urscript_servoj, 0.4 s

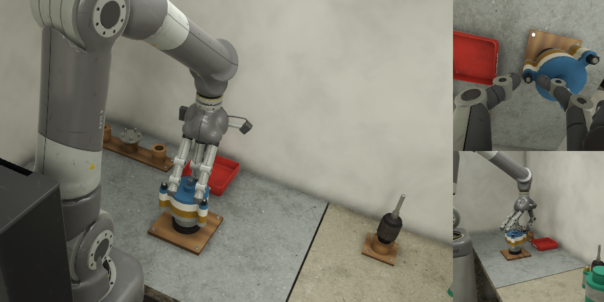R joints -1 3 -10 122 -17 64 145, 460 -57 151, 0 0 -100, -99 -15 0, 25, tips 0 -25 176, 30 125 156, 0 23 178, -30 125 157. Torso joints 654. Camera -376 -415 853, 77 28 -58, 41 -90 11
servoj([-0.0209, 0.0564, -0.1666, 2.1359, -0.2901, 1.1146, 2.5345])
rq_move(214)
set_thumb([0.000, -0.025, 0.176])
set_index([0.030, 0.125, 0.156])
set_middle([0.000, 0.023, 0.178])
set_ring([-0.030, 0.125, 0.157])
set_torso([0.654])

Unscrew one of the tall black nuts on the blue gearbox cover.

servoj([-0.0205, 0.0566, -0.1663, 2.1358, -0.2899, 1.1147, 2.5293])
rq_move(248)
set_thumb([0.000, -0.015, 0.176])
set_index([0.030, 0.126, 0.156])
set_middle([0.000, 0.013, 0.178])
set_ring([-0.030, 0.126, 0.156])
